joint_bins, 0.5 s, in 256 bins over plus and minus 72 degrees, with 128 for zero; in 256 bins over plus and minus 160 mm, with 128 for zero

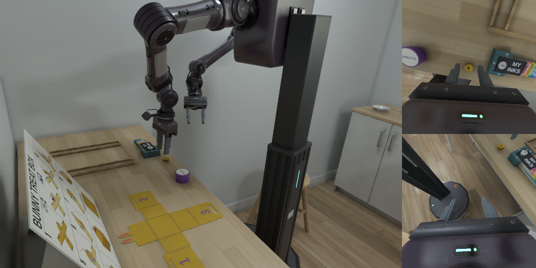R joints 72 7 -117 71 -45 31 -162, 338 85 905, -51 42 -75, 63 78 1, 59. L joints -8 84 -44 118 -45 -33 10, 236 372 881, 1 9 -100, 99 -15 0, 42. Torso joints 894. Base. Camera -582 1044 1379, 63 -68 -38, -72 -69 5

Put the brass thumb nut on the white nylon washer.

128 128 128 128 128 128 128 136 127 123 127 122 132 134 131 98 128 128 128 128
